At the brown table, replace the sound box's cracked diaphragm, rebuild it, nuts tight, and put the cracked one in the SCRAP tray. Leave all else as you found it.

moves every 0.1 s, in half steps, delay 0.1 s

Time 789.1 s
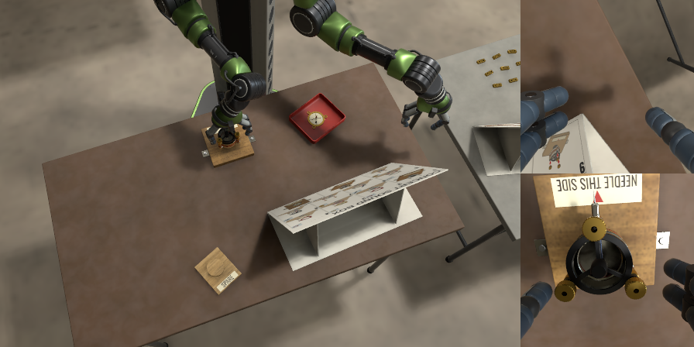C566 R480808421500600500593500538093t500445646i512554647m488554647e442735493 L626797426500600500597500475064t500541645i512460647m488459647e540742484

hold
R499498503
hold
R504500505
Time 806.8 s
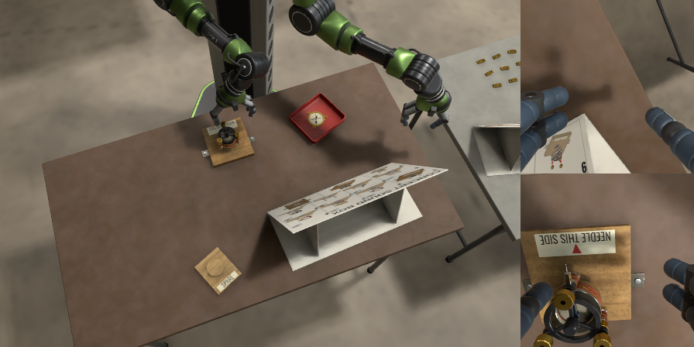C566 R482807437501600500593499538092t500445646i512554647m488554647e438739504 L625796427500600500597500475064t500541645i512460647m488459647e540742484

R497498499
hold
hold
hold
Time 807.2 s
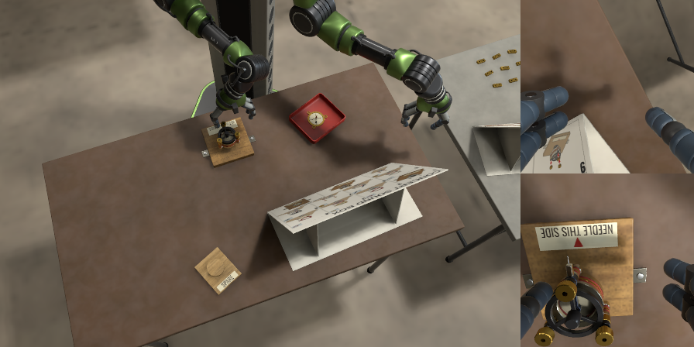C566 R482807436500600500593500538093t500445646i512554647m488554647e438739503 L626797427500600500597500475064t500541645i512460647m488459647e540742484

hold
R502500499
hold
hold
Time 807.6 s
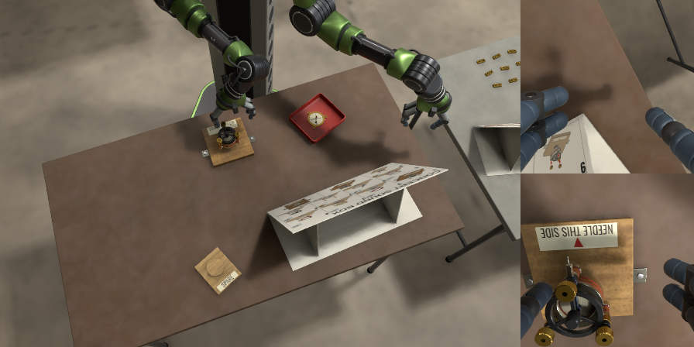C566 R482808436500600500593500538093t500445646i512554647m488554647e438739503 L626797427500600500597500475064t500541645i512460647m488459647e540742484

hold
R504498511
R510498520
R520498531
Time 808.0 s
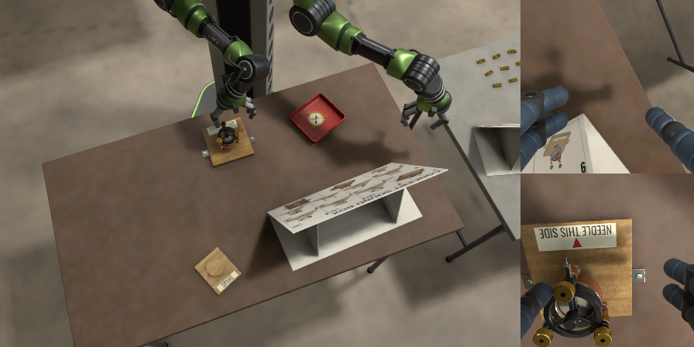C566 R483807437500600500593500538093t500444646i512554647m488554647e438739503 L625796427500600500597500475064t500541645i512460647m488459647e540742484

R527500533
R539498517
R546498494t500505501
R538496488
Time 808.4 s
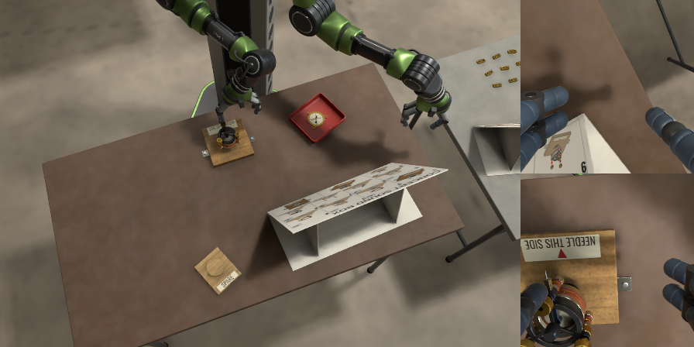C566 R488808441500600501593500537095t500442645i512554647m488554647e441738503 L625796427500600500597500475064t500541645i512460647m488459647e540742484

R518496492t500505500
R483498514
R456500533t500500499
R449500518t500498500
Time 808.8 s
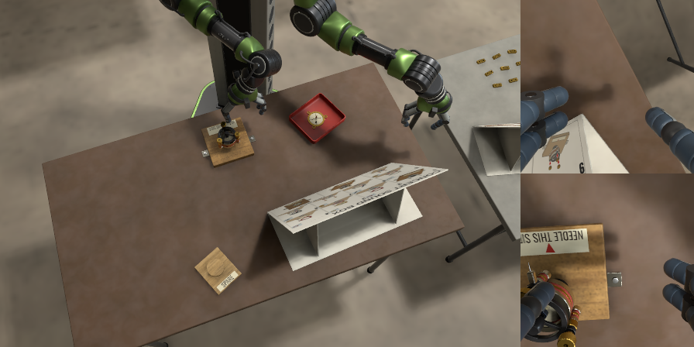C566 R489808441500600500593500538090t500447645i512554647m488554647e440739505 L626797426500600500597500475064t500541645i512460647m488459647e540742484

R457498489
R477498459
R496500447
R504500472
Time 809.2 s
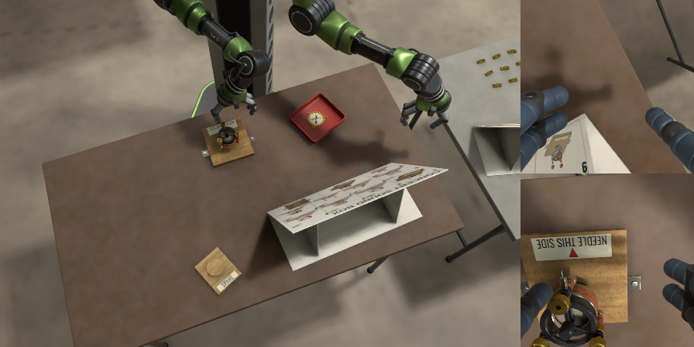C566 R483807438501600500593499538093t500445646i512554647m488554647e437740505 L625796427500600500597500475064t500541645i512460647m488459647e540742484

R506498506
R511498536
R522498543
R537498524
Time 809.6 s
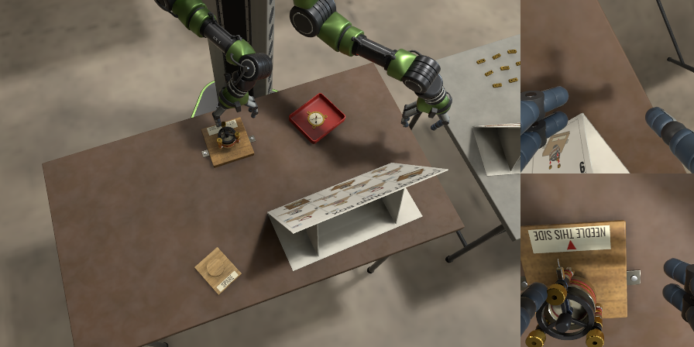C566 R485808438500600500593500538097t500440645i512554647m488554647e439739504 L626797426500600500597500475064t500541645i512460647m488459647e540742484

R547498498t500506501
R539498490t500507501
R521496493t500506501
R487498512t500504500
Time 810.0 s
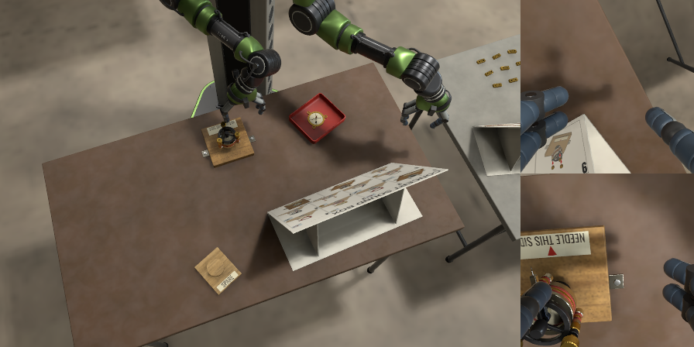C566 R491807440500600500593500536092t500445646i512554647m488554647e443737502 L625796428500600500597500475064t500541645i512460647m488459647e540742484

R458500532t500499500
R447498519
R457498489t500497500
R476498457
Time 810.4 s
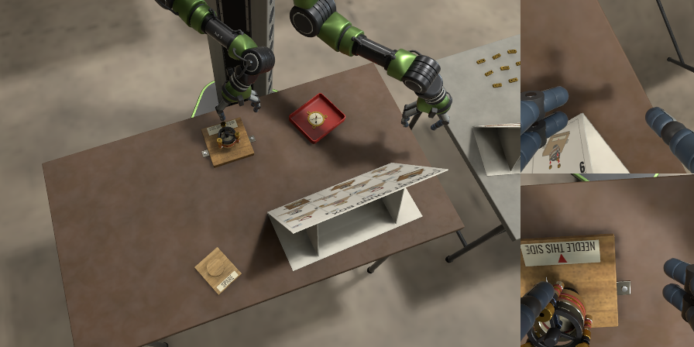C566 R485807442501600500593499538091t500446646i512554647m488554647e438740506 L625797427500600500597500475064t500541645i512460647m488459647e540742484

R495500445
R504498472
R507498508
R512498538
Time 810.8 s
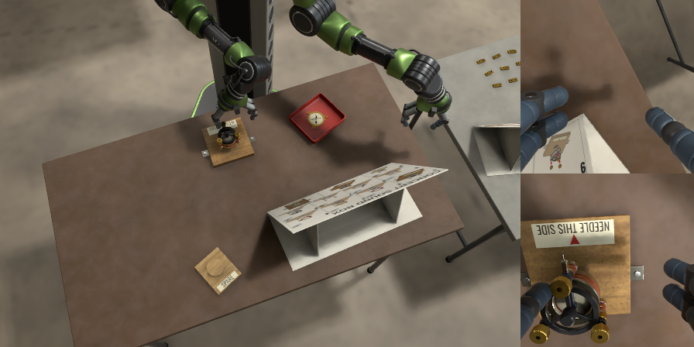C566 R484807436500600501593500538094t500443646i512554647m488554647e439739503 L626797426500600500597500475064t500541645i512460647m488459647e540742484

R522498543
R537498524t500504500
R547498498t500507501
R538498488t500507501
